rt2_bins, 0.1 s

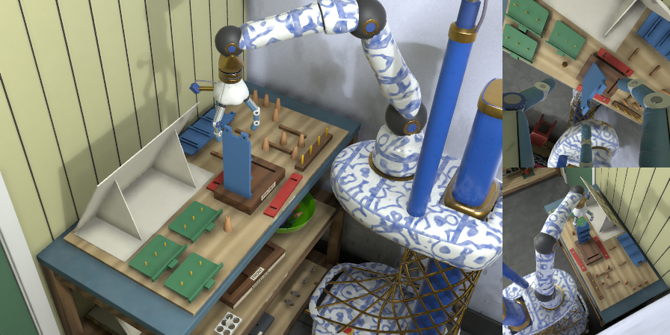R 431 304 312, 2 0 -100, 4 -100 0, 103, tips 0 -59 146, 52 30 147, -52 30 147. Base. Camera -297 1341 1290, 40 -63 -67, -84 -54 0

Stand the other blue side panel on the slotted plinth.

0 136 118 135 127 129 150 69 128 128 128 128 128 128 128 128 128 128 128 128
